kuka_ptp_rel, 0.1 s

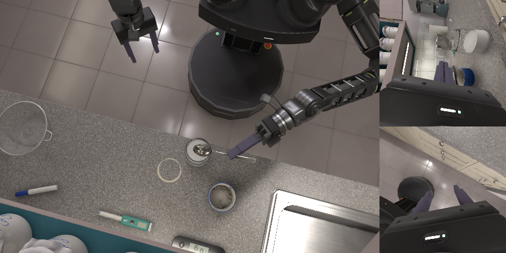R joints 111 19 111 109 -33 73 -32, 432 -329 159, 14 11 -98, 65 -76 0, 66. L joints 57 86 85 113 -135 23 -64, 669 4 150, 73 -66 -14, 0 21 -98, 2. Torso joints 558. Camera 799 -90 968, -21 -5 -98, -25 97 0

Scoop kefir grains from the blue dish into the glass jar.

L: PTP_REL {A1 -1.79, A2 -4.85, A3 -0.41, A4 -0.34, A5 3.69, A6 1.87, A7 -1.00}
L: GRIP(0.0)
